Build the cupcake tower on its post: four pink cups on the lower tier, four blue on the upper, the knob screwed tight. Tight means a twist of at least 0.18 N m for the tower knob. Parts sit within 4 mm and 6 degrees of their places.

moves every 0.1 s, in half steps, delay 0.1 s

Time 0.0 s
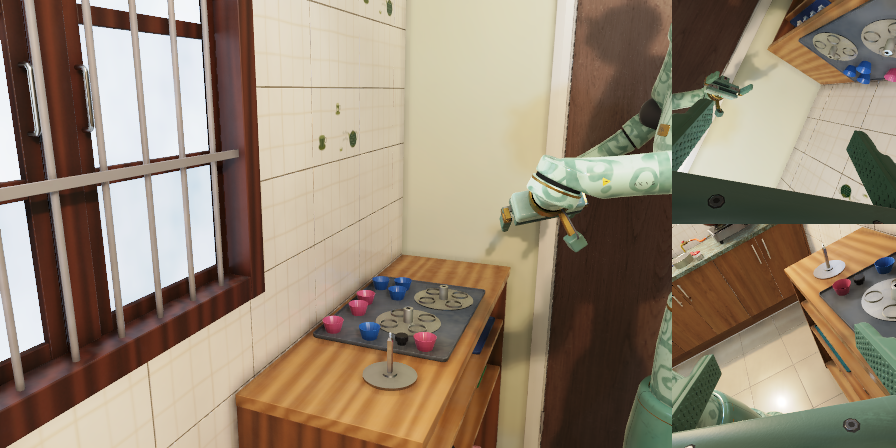C513 R646580617444534424424515563110e724516630 L596559502519548586403521510110e653518435

hold
B501501501
B505502502
B511504504
B516507506
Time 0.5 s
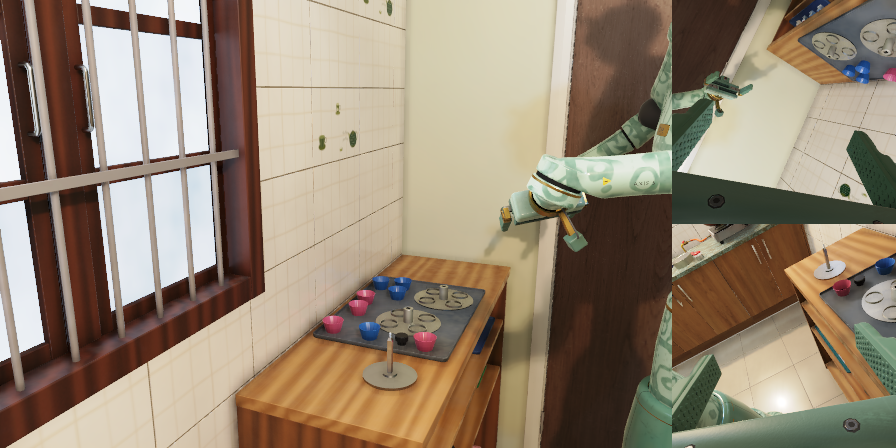C513 R644580617445534424423515562110e721516629 L594558501519548586403521509110e652518434

B520510509
B524511510
B528512512
B530513512
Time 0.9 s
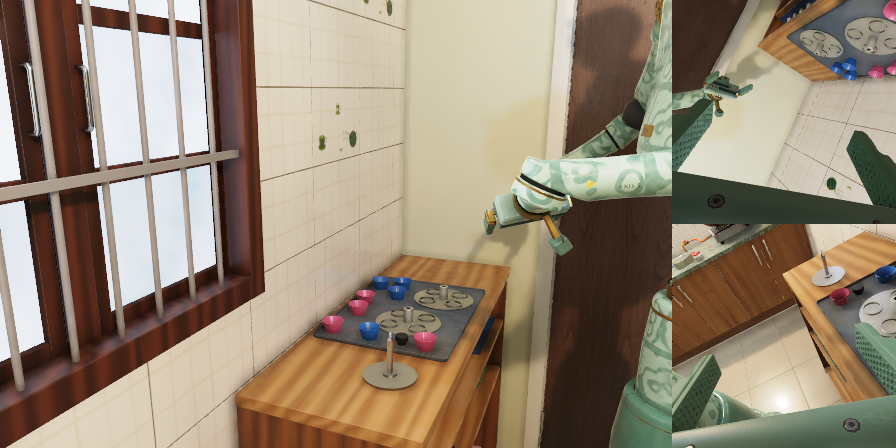C513 R630580613447534422421515560110e707516628 L584559496516548586403521506110e644518431

B531514513
B531514513
B531514513
B529513512
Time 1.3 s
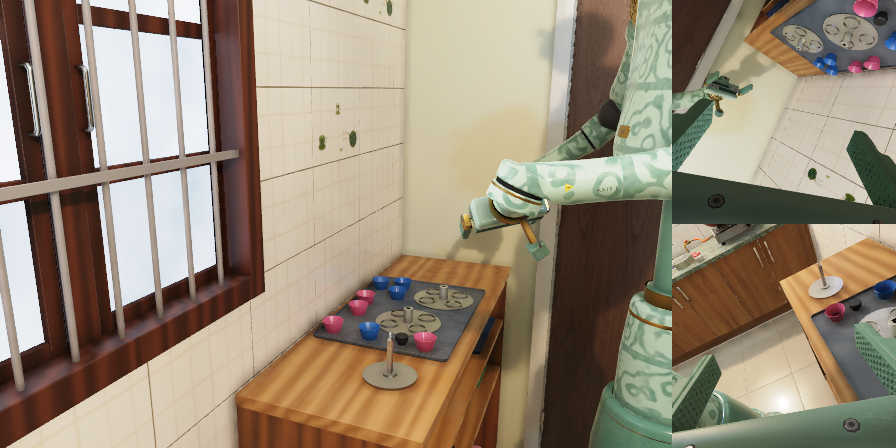C513 R612581607450534420419515557110e689516625 L570559489513548587402521503110e633518426

B526512511
B523511510
B519509508
B514506506
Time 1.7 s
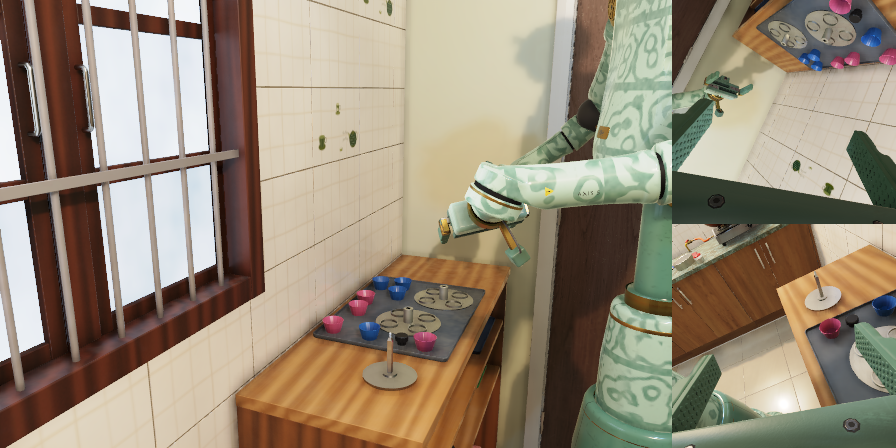C513 R599581603453534419418515555110e675516623 L561559483510548587402521500110e625518422

B509504504
hold
hold
hold
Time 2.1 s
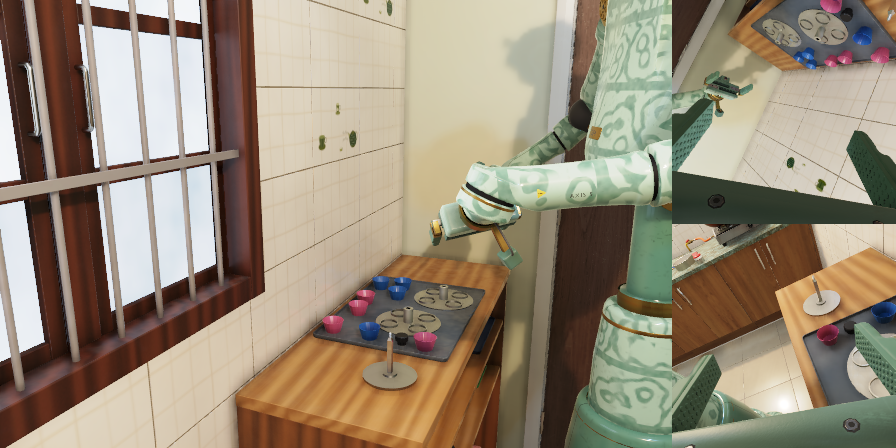C513 R596580601453534418417515554110e672516622 L558559482510548587402521499110e623518421

R502504499 L502502499e497498493
R500516500e497508510 L498516501e491500478
R497530499e497522514 L497532499e487508469
R500544500e495534513 L499544498e487520473
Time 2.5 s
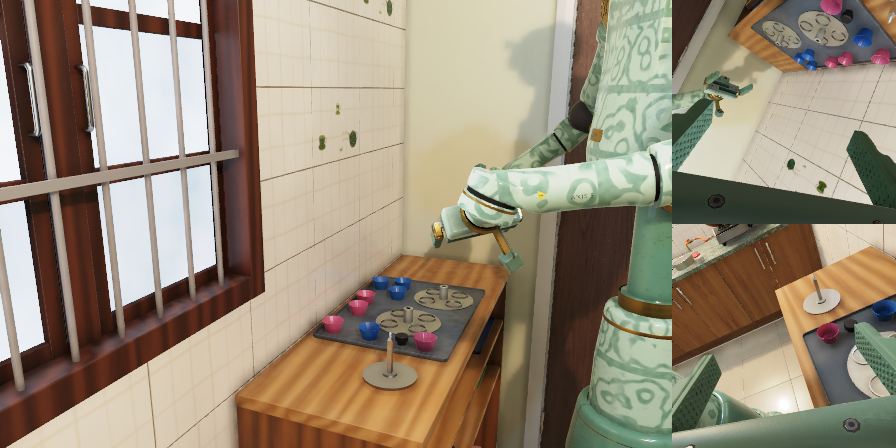C513 R596584602453534419417515554110e672518624 L559562482510548587402521499110e622518418

R502554499e487540505 L502552499e486526482
R503550501e491538504 L502548499e490528487
R501544502e496538506 L500542500e491530489
R500542500e499538507 L500542500e493532488
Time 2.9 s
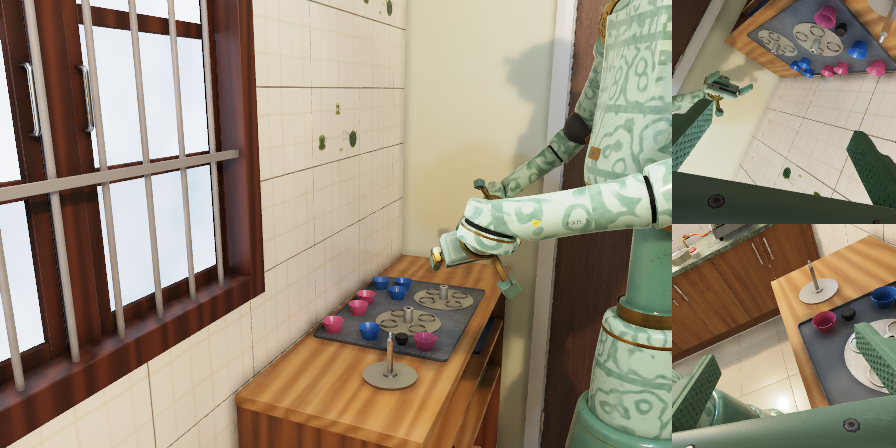C513 R596595602453534418417515554110e670526625 L559573482510548587402522499110e620524414

R500542500e498540505 L500542500e492532490
R500538500e500536506 L499538498e493530488
R500528500e507532512 L500528500e493526483
R500514500e507516512 Le494512485
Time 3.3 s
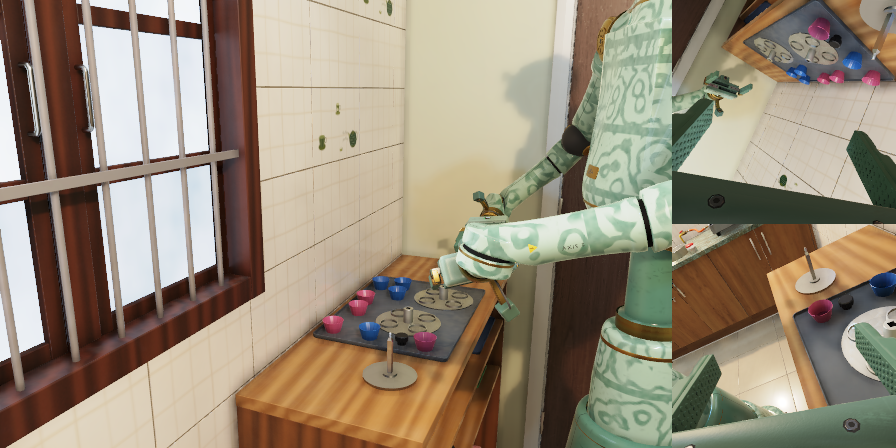C513 R596603602453534418417515554110e670534626 L559581482510548587402522499110e618530412

L500502500
hold
hold
hold
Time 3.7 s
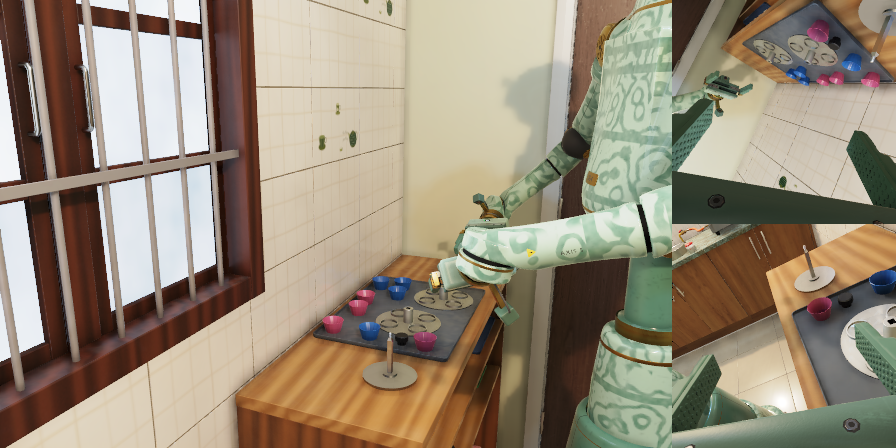C513 R596603602453534418417515554110e670534627 L559581482510548587402522499110e618531411

R491486499503504497497 L498488494495500504500
R480468498508506494491 L495476489489500511500
R468446496513510490500 L493458483483502516500
R459430495518514486492 L489448479478502520500
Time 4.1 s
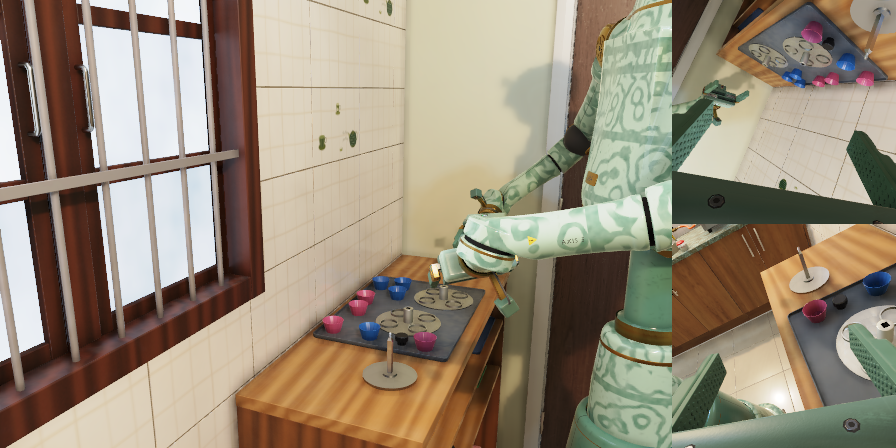C513 R592597601451540422420516558101e674530631 L558576480507554584401515498110e618527406

R453420496520516485500 L485440474475502523500
R448414495520518485493 L485438474473502524500
R448412495519518483500 L485434474474502526500
R448412495519518483493 L484434472474502526500
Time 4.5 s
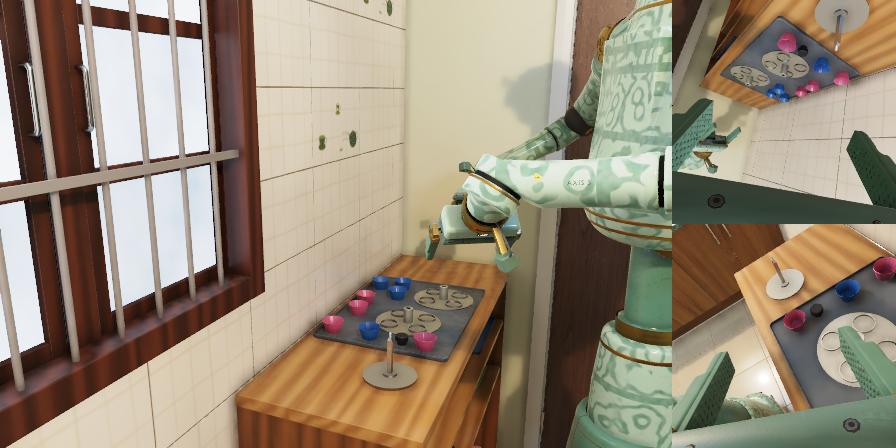C513 R581579600448557436430514570086e674516642 L555563474497570572400497498110e618517397

R448412495519518483500 L484434472473500524500
R448412493521518483493 L484434472473500524500
R448414495521518483500 L484432472473502524500
R447414498521518483492 L484432472473502524500
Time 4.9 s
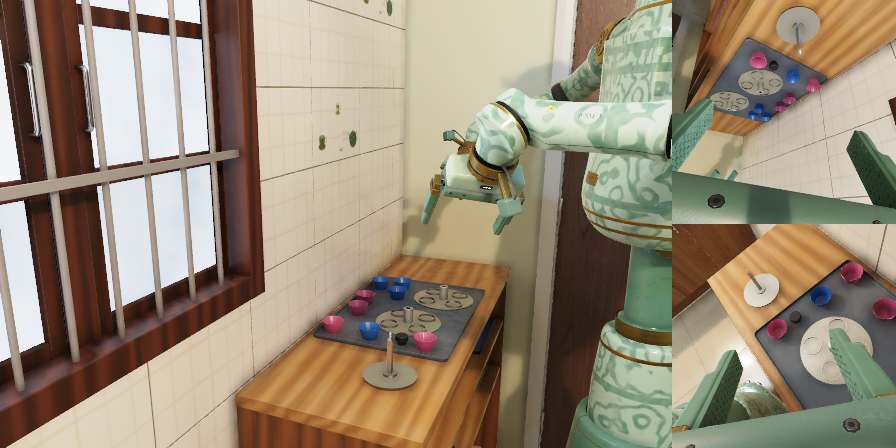C513 R569559599449573455442510581064e664503649 L551547468481581555403477502110e617506392

R448412500521518483500 L484432472473502524500
R450412499522518485495 L484432472472502527500
R454418497520516485500 L482430471472502527500
R457426496518514486497 L484430472473502524500
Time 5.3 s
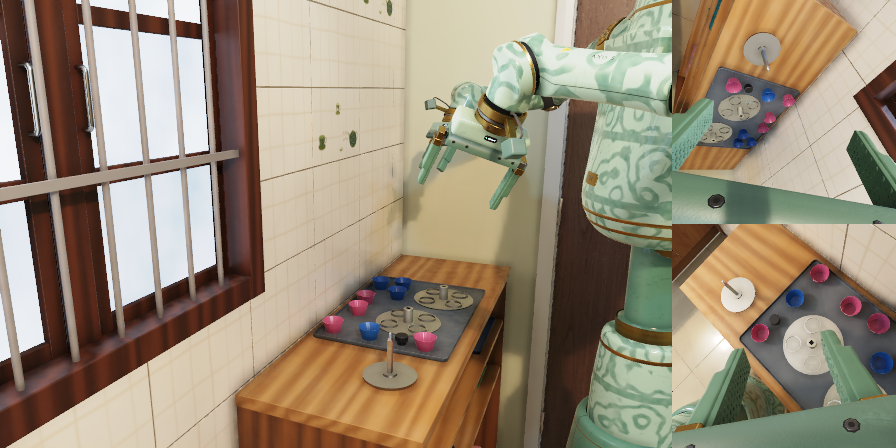C513 R560543598453583470452504588059e651502647 L548535462468586540408461509110e616498389

R469444498515512489500 L484430472473502524500
R480462499510508494500 L484430472473502524500
R491480499505504496500 L485432474475500523500
L488438477476500521500
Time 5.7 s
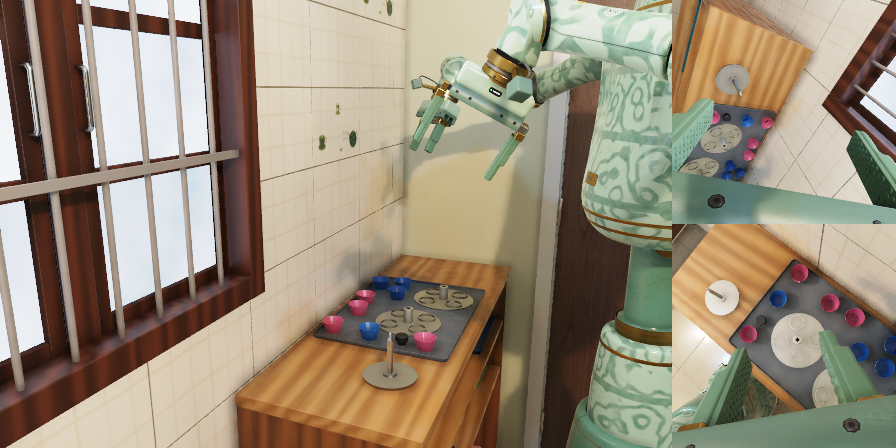C513 R555534598456587480458500591056e641500645 L545520456453585524416449518110e614493389

L491454482483500516500
L494470490489502511500
L495486493494500507500
L499494498
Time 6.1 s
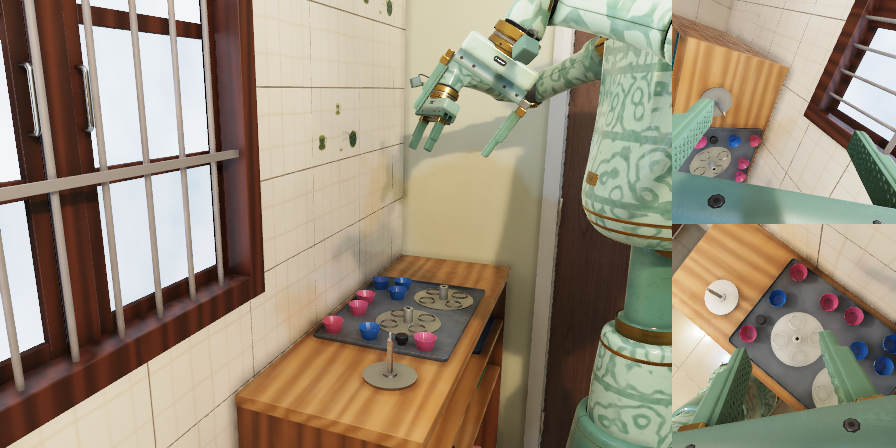C513 R555534598456588480458500591056e640500645 L543513454445582516421443523110e613491389

L502498499500500500500
L503500501
hold
R500504500 L501504502e497510503
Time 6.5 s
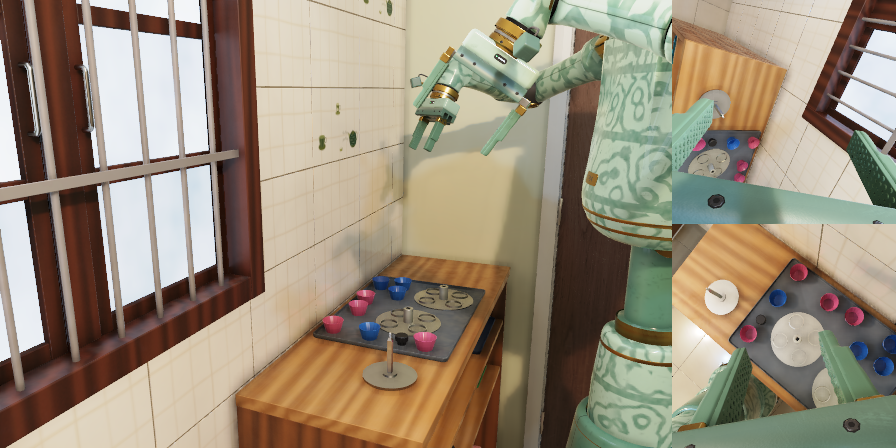C513 R555534598456588480458500591056e640500645 L543513454445582516421443523110e613491389

R500510500 L500510500e500510500
R500516500e500518500 L500516500e500514500
R500522500e500524500 L499522498e500520500
R502528499e501528502 L500528500e500528500
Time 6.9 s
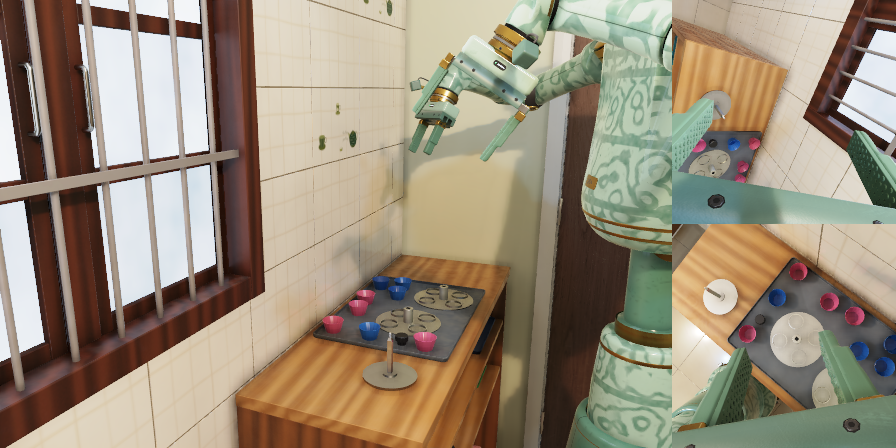C513 R555538598456588480458500591056e640503645 L543517454446582516421443523110e613494389

R502534499e501534502 L502534499e499532498
R501540502e501540502 L502540499e499536498
R501548502e501544502 L500548500e499542498
R500552500e501546502 L500552500e500544500
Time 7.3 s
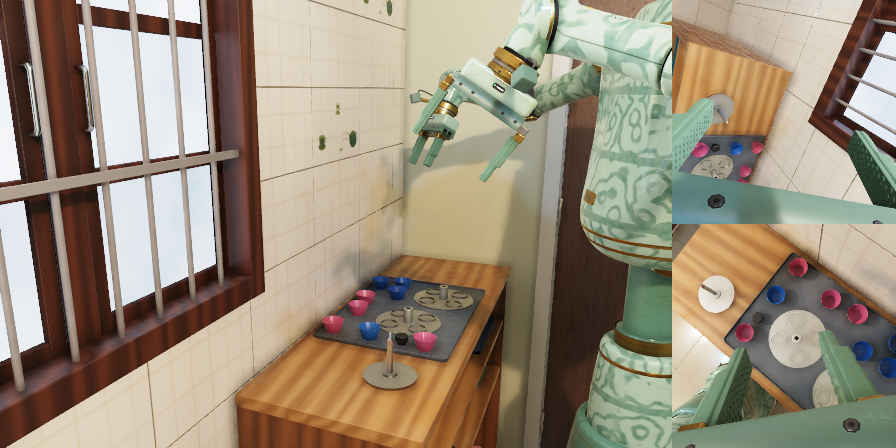C513 R555546598456588480458500591056e641511645 L543525454445582516421443523110e613501389

R500556500e502548499 L500558500e502546499
R500546500e500542500 L502548499e502540499
R500540500e501538502 L503540501e499536498
R502538499e499540503 L502538499e497538499
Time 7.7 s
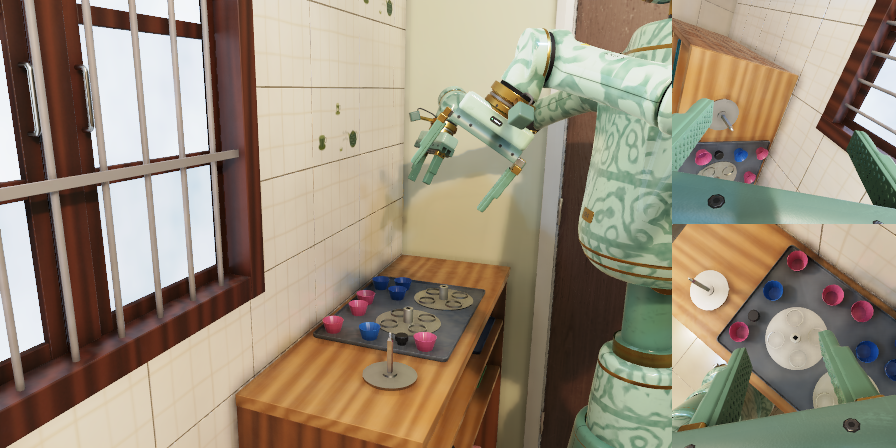C513 R555557598456588480458500591056e641520645 L543536454445582516421443523110e613510388

R502544499e501544502 L500544500e497542499
R500546500e501544502 L500544500e497544499
R500546500e499544503 L500544500e497542499
R500544500e499544503 L500546500e497544499
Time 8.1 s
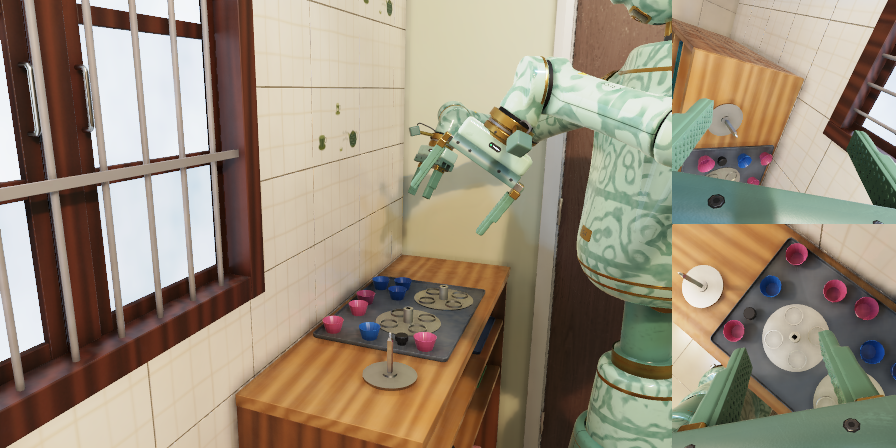C513 R555566598456588480458500591056e640530646 L543545454446582516421443523110e613519388

R502546499e498546501 L500546500e497544499
R502544499e498544501 L502542499e497544499
R500544500e499544503 L502544499e497542499
R500546500e499546503 L500546500e497544499
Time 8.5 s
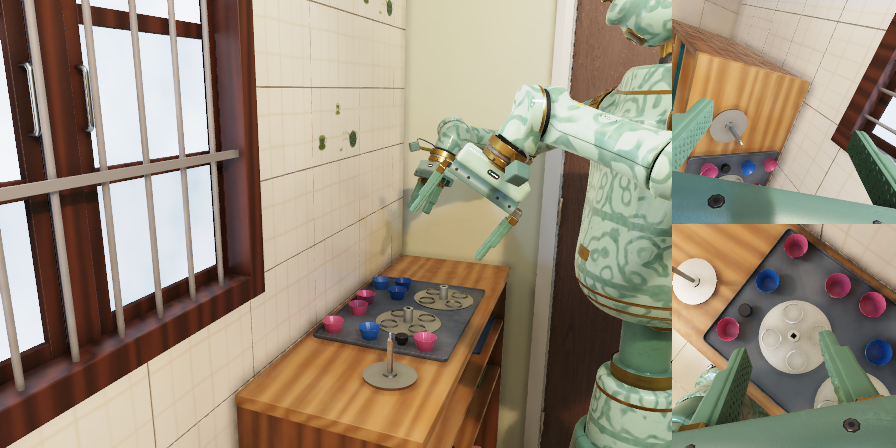C513 R555576598456588480458500591056e640539646 L543555454446582516421443523110e613529388

R500544500e499546503 L500544500e496544500
R500544500e499544503 L500544500e497542499
R500542500e499542503 L500544500499500498500e497540499
R502542499e499540503 L500542500e497538499
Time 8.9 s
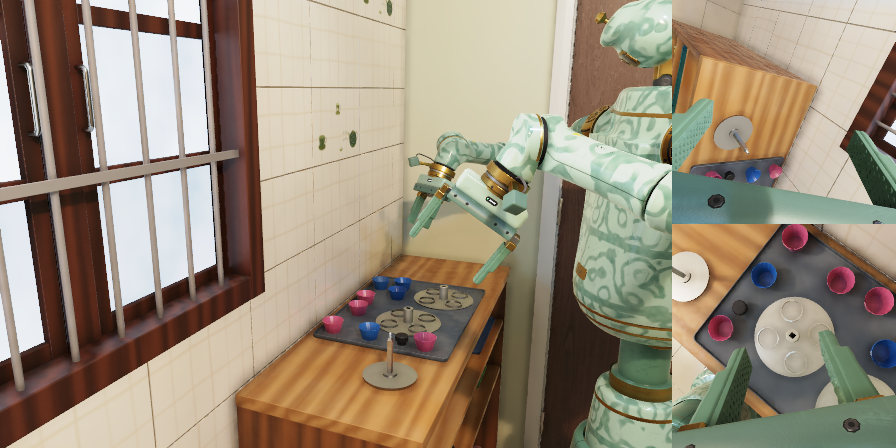C513 R555586598456588480458500591056e640548647 L543565454446583516421444523110e612538387

R500538500e497538503 L500538500e497536499
R500540500e497540503 L502540499e499538498
R500540500e497542503 L502542499e499540498
R500542500e497542503 L500540500e499540498
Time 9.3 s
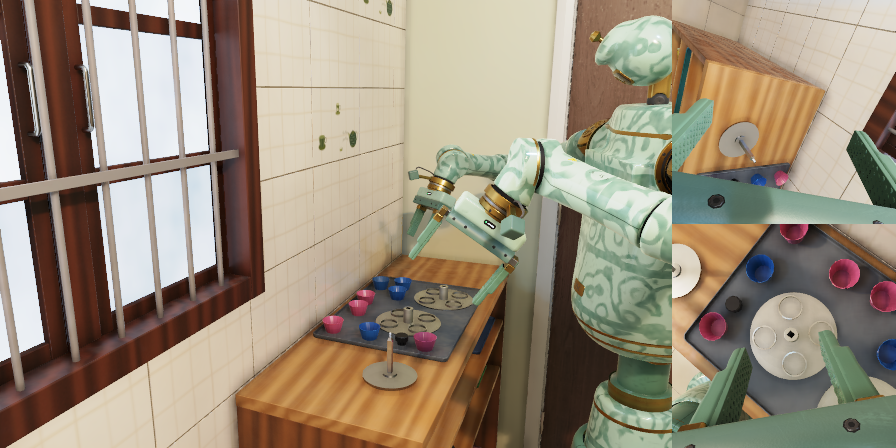C513 R555594598456588480458500591056e639557647 L543574454446583516421444524110e612546387

R500540500e497540503 L500538500e497538499
R502542499e497540503 L500542500e498538496
R503540501e497540503 L500542500e497538497
R501542502e497542503 L500542500e497538497
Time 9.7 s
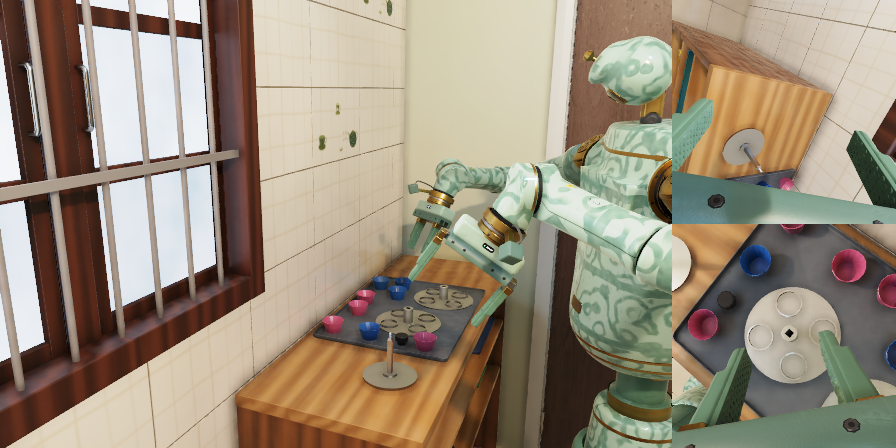C513 R555603598456588480458500591056e639565648 L543582454446583516421444523110e611554386

R500542500e497542503 L500542500e498538496
R502544499e497542503 L501542502e498538496
R502542499e497540503 L502540499e498538496
R500540500e495540504 L502540499e498538496
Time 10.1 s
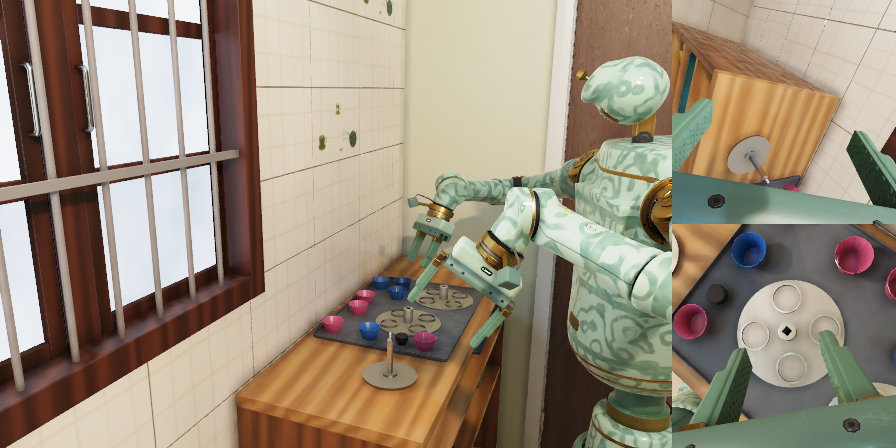C513 R555613598456588480458500591056e639574649 L543592454446583516421444523110e611562386

R500540500e495540504 L500542500e498538496
R500538500e495538504 L500540500e497536497
R500540500e496540506 L500540500e498536496
R502544499e496542506 L502542499e498538496
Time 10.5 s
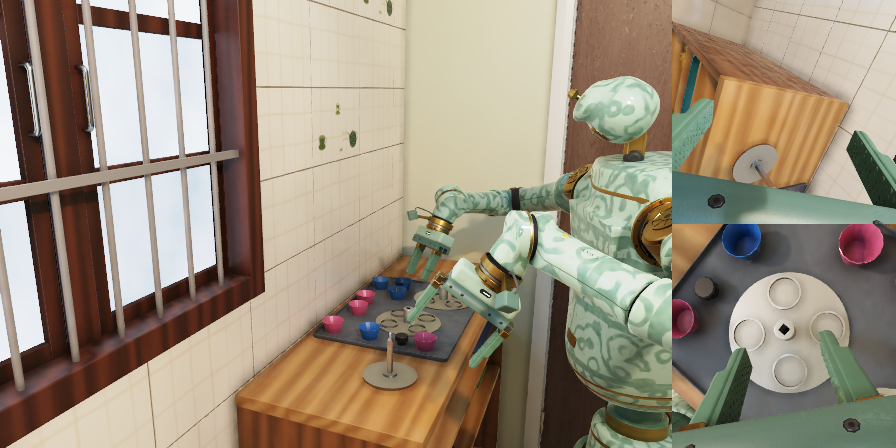C513 R555621598456588480458500591056e638583650 L543600454446583516421444524110e610569385

R502546499e496544506 L500544500e498538496
R501542502e496542506 L501542502e498538496
R501536502e496540506 L502538499e498536496
R502530499e494538507 L502532499e498534496
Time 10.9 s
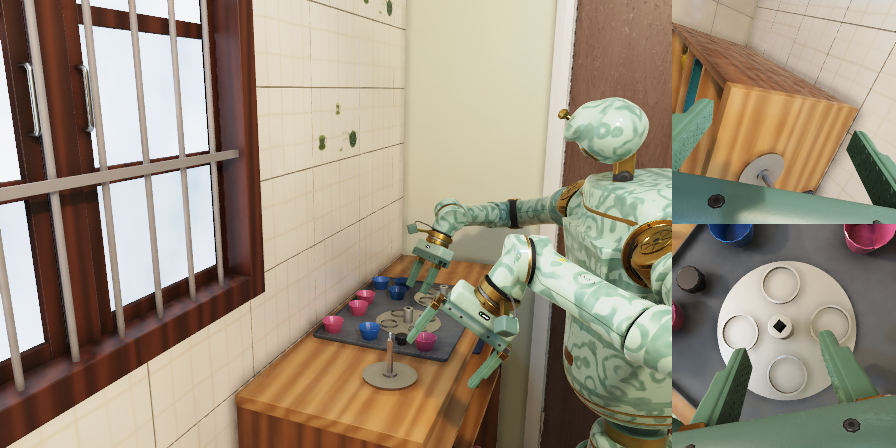C513 R555630598456588480458500591056e637591651 L543609454446583516421444523110e610577385

R502526499e495530504 L502524499e497528497
R502518499e497520503 L500518500e499518498
R500510500e498512501 L503512501501500502500e502510499
hold
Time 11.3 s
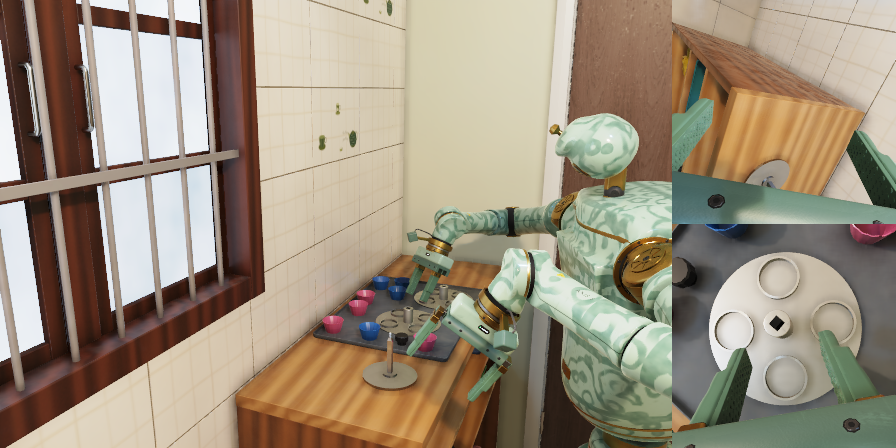C513 R555634598456588480458500591056e636596652 L543613454446582516421443523110e609581384

hold
L500500500
hold
hold
R493514492500500500496
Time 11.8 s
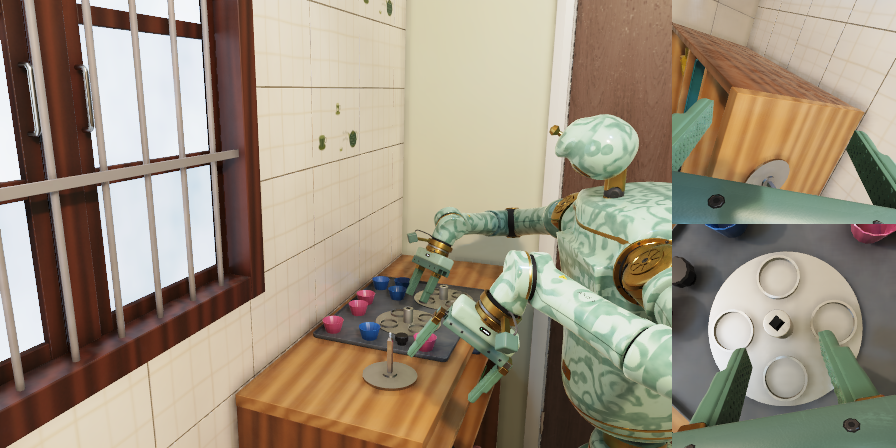C513 R555634598456588480458500591056e636596652 L543613454446582516421443523110e610582384

R483528485500500500490
R473540483
R473544483500500500496
R478542488
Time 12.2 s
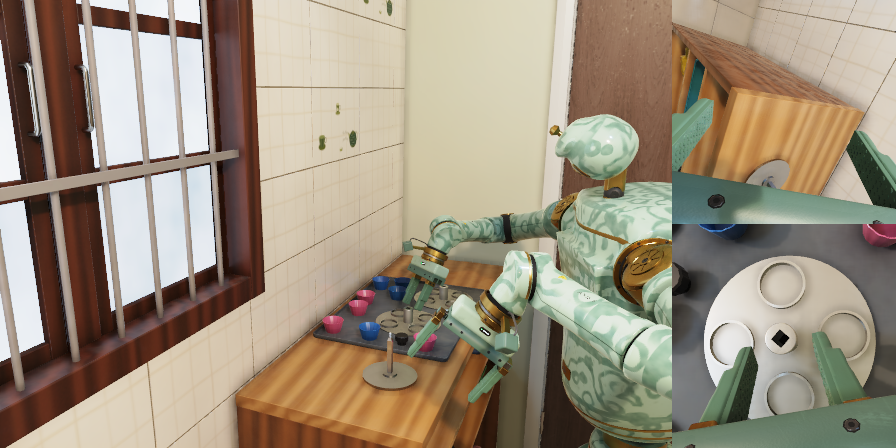C513 R549643594456588480458500591042e632602649 L543613454446582516421443523110e610582384

R485534491
R491518495
hold
hold
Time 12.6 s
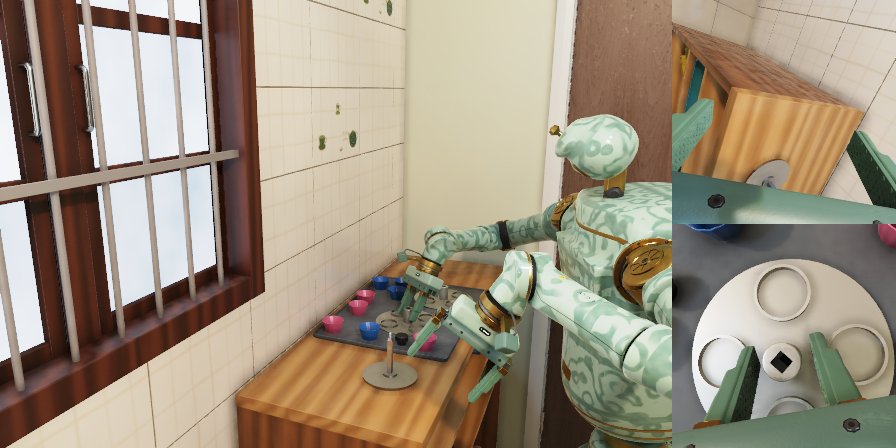C513 R548646594456588480458500591042e630605647 L543613454446582516421443523110e610582384

R502500499501500502473
hold
hold
hold
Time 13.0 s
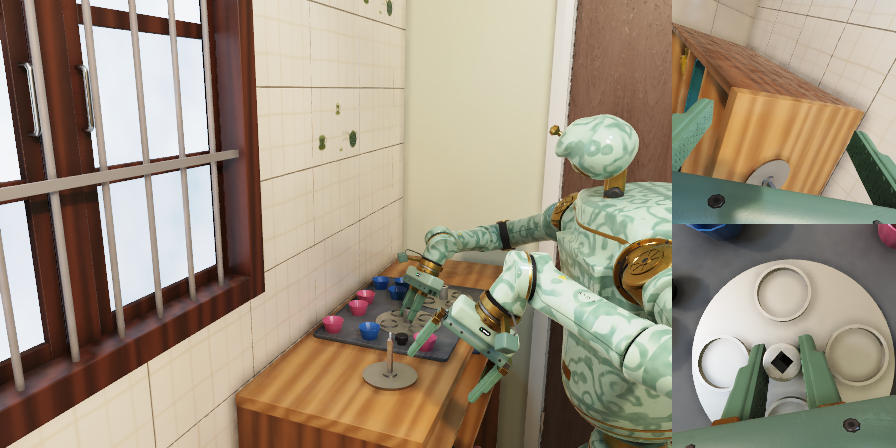C513 R548646594456587480458500591025e630605647 L543613454446582516421443523110e610582384

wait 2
R500478500
R498456494
R493432479
R489422457
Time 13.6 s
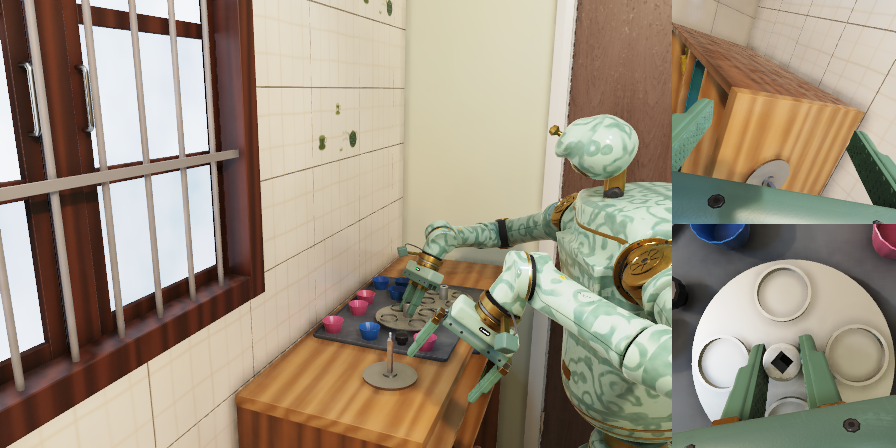C513 R547638592456587480458499591026e627603647 L543613454446582516421443523110e610582384

R480428430500498500500
R474446409
R472458399500498500500
R472464395
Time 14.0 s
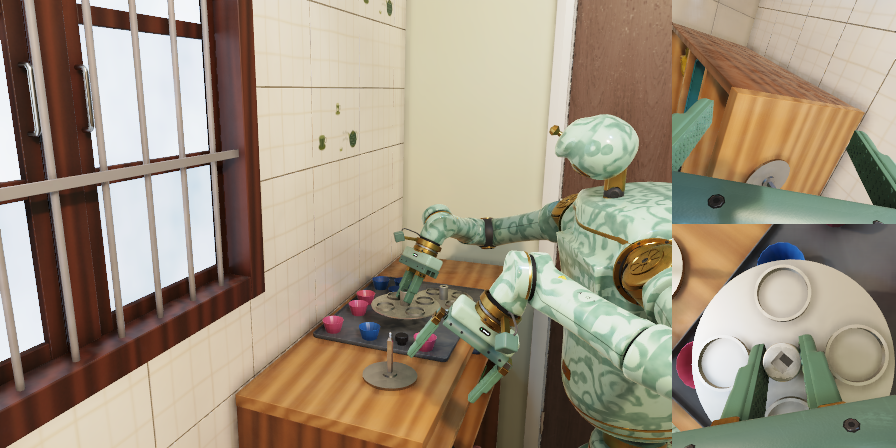C513 R542626575456588480457500590026e609602639 L543613454446582516421443523110e610582384

R472466395498498501500e411480435
R470466396e417466435
R471464397e423452432
R471464397500498500500e429444427
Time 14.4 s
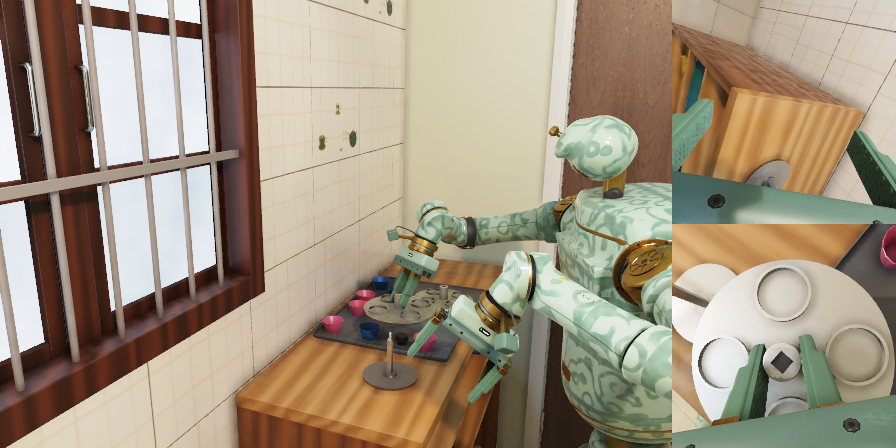C513 R536620552457588479457500590026e591595625 L543613454446582516421443523110e609582384

R473466397e438446422
R472468399e447450418
R474480409499498503500e459462426
R480496424e472482436
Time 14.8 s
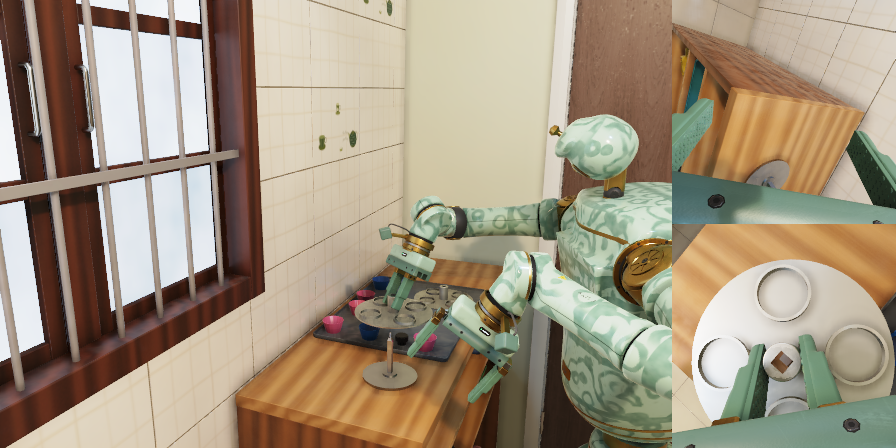C513 R530614531457588479456500590026e580584608 L543613454446582516421443523110e610582384

R486516450e484502457
R492524471e493506477
R497518488e497504493
R499506498
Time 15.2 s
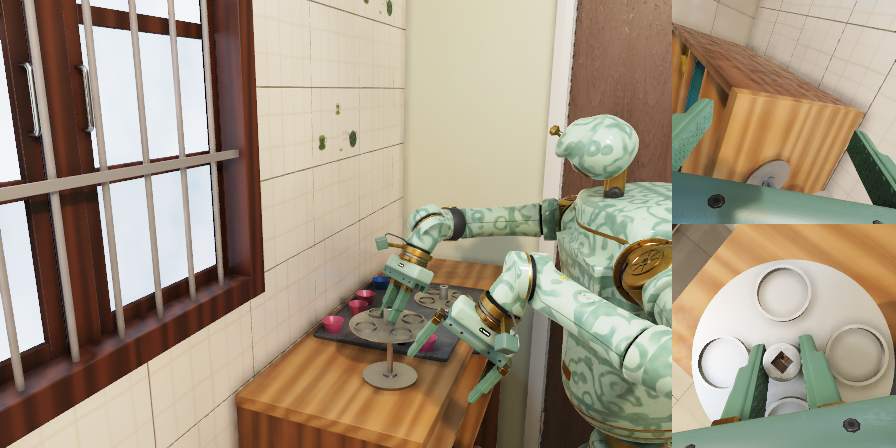C513 R527618524457588478455500589026e577585601 L543613454446582516421443523110e610582384

hold
hold
R505508496
R506518493500498500500
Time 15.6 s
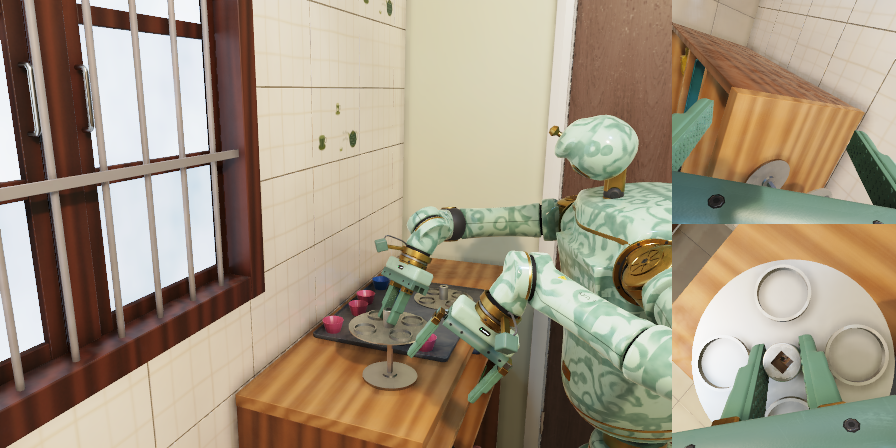C513 R527619523457587478455500589026e577585601 L543613454446582516421443523110e610582384

R506522493
R504522498
R502522499
R503524501e502506504
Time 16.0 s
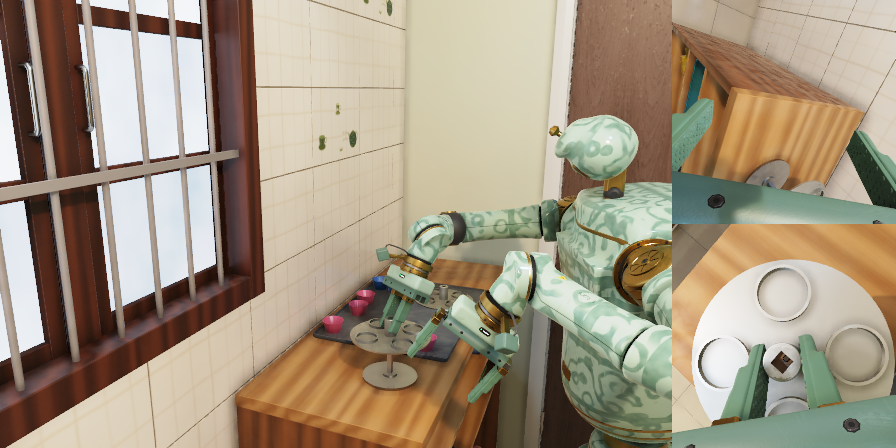C513 R528624523457588478454500589026e578588601 L543613454446582516421443523110e610582384

R503530501e502502504
R503540501e503510503
R501548502
R503552501
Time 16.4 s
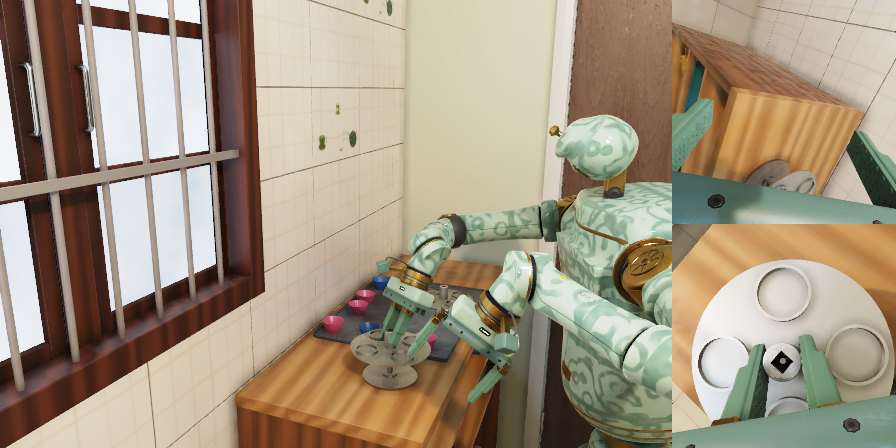C513 R528634523457587478454500589026e578591602 L543613454446582516421443523110e610582384

R501550502
R503544501e504518500
R503534501e501506502
R503522501
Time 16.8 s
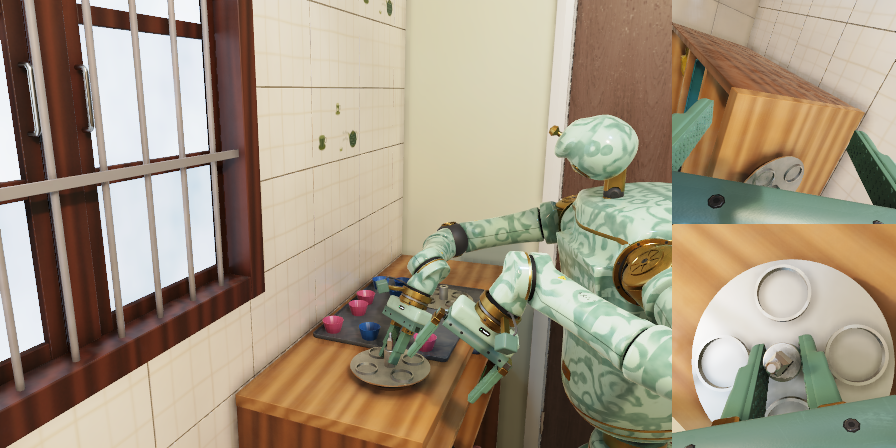C513 R528642522457587478454500589026e579595602 L543613454446582516421443523110e610582384

R501512502
hold
hold
hold
R503498501500500500517
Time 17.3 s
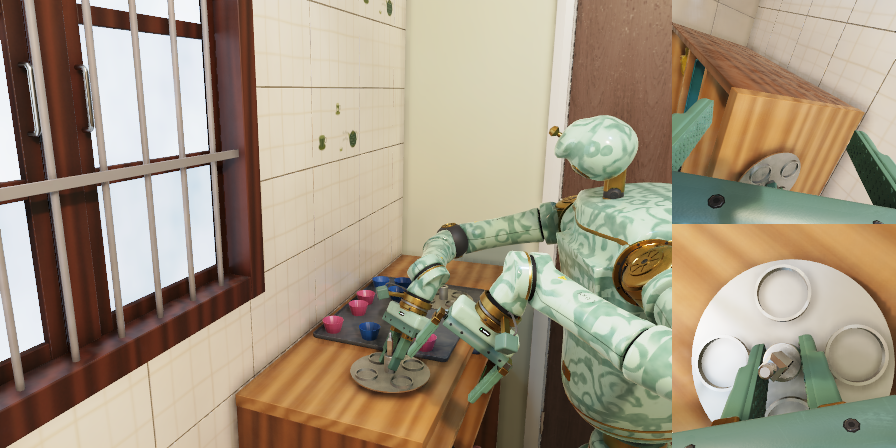C513 R528644523457587478454500589026e579596602 L543613454446582516421443523110e610582384

hold
hold
hold
R505490502501502497500
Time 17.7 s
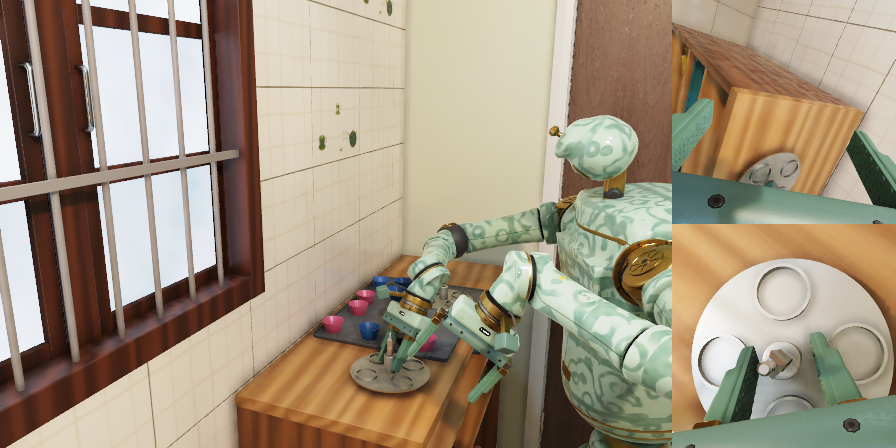C513 R528644523457587478454500589043e579596602 L543613454446582516421443523110e609582384

R512472508502502495500
R527456524503502492504
R544448545504504490500
R559454564505506487508
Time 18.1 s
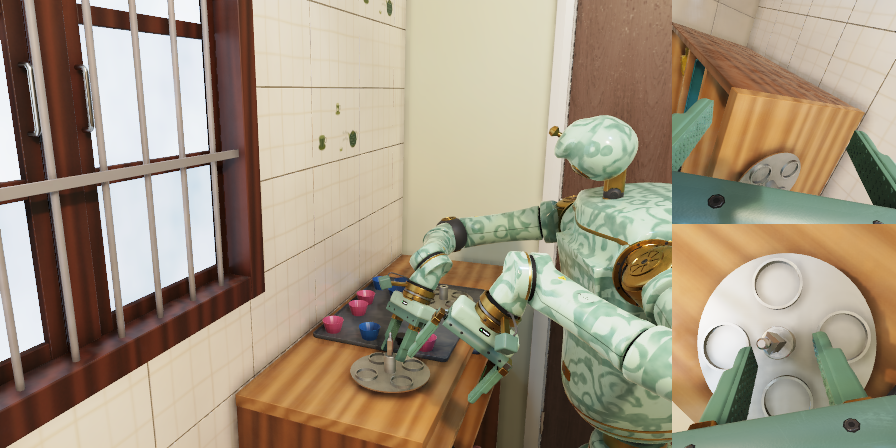C513 R533636528461590480456501590047e580590606 L543613454446582516421443523110e610582384

R568470580507506486500
R571484590507506486507
R573492593507504484500
R566492587507504484506
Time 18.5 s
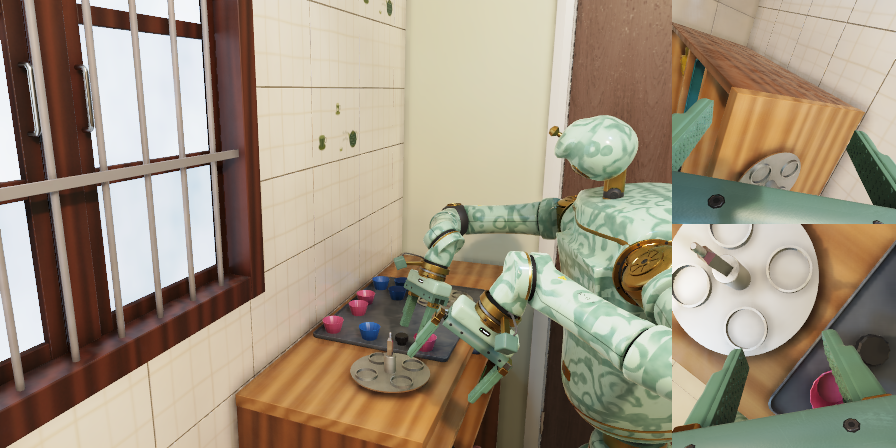C513 R547632545469594486460500592062e587585622 L543613454446582516421443523110e610582384

R558494573505504487500
R541504552504504490503
R521516530505502491500
R508520514504502494500
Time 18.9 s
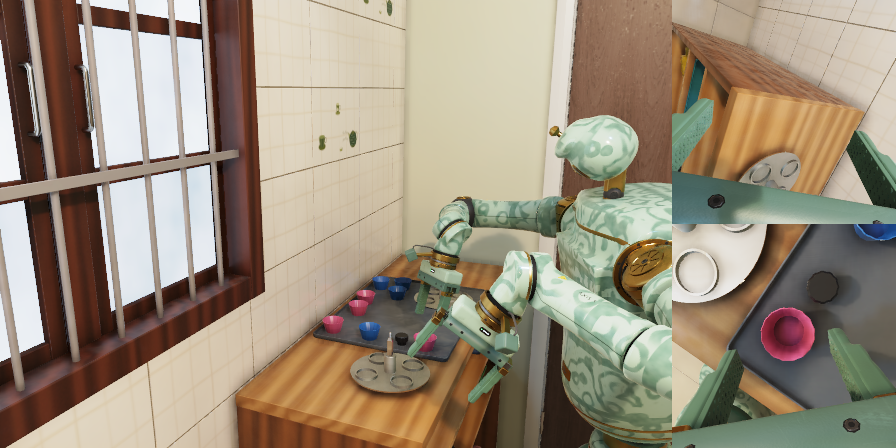C513 R556633557475596489462500593071e594584631 L543613454446582516421443523110e610582384

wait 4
R500500500
hold
hold
R496510495500500500497
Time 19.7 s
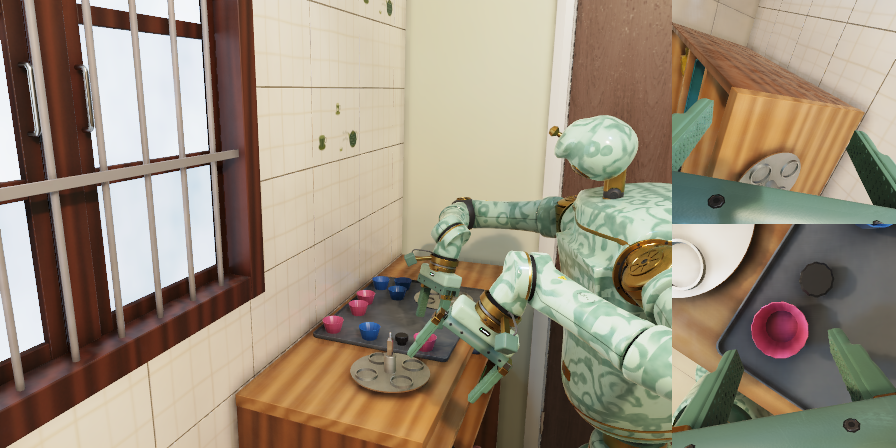C513 R556634557476597490463500593071e594584631 L543613454446582516421443523110e609582384

R490524491
R487536490501498502500
R488540492501498502497
R491536493
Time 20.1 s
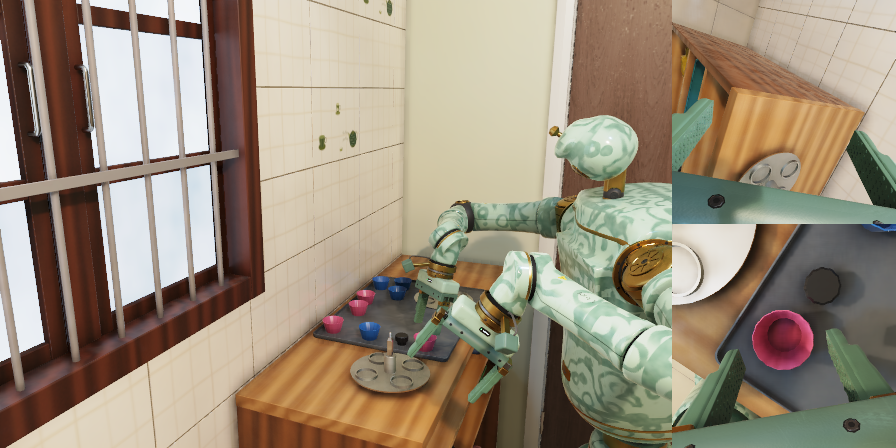C513 R554640556476597491462499592065e593588628 L543613454446582516421443523110e609582384

R494526496500500500497
R497514499
R500504500500500500497
hold
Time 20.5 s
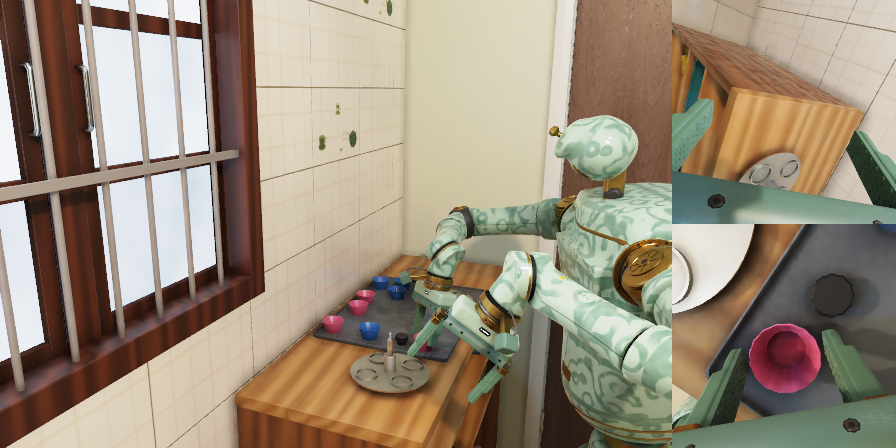C513 R553645555476597491462499592059e592590627 L543613454446582516421443523110e609582384

R502498499500500500497
hold
R500498500498500501497
hold
